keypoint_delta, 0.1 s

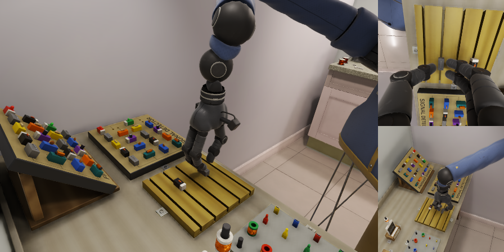R 72 410 576, 0 100 0, -75 0 -66, 21, tips 0 -22 176, 15 21 178, -15 21 178. Base. Camera 1261, 3 47 88, 100 -7 0

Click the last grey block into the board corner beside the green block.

R500513500503500503496500497t500500500i500500500m500499500 B500500500
